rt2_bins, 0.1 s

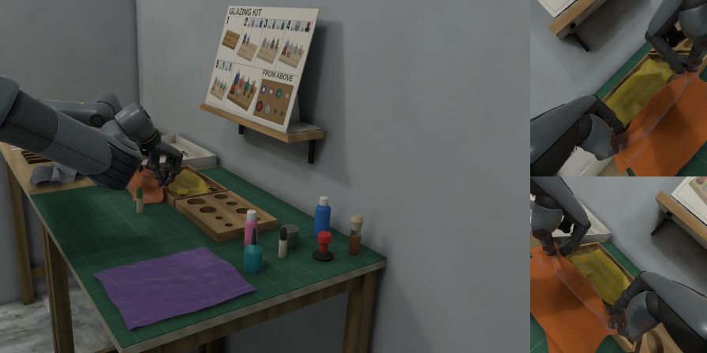R 588 147 59, 0 0 -100, 98 21 0, 0, tips 17 33 123, 24 48 124, 6 44 123, -14 43 56. L 593 321 48, -1 1 -100, -98 21 1, 1, tips 17 -37 124, 24 -55 125, 6 -55 124, -13 -42 60. Base. Camera 49 -1109 531, 55 77 -32, 82 -57 5

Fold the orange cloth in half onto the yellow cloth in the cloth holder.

0 128 128 128 128 128 128 255 128 128 128 128 128 128 128 128 128 128 128 128 128 128 128 128 128 128 179 128 130 128 129 124 128 128 127 128 128 128 128 128 128 128
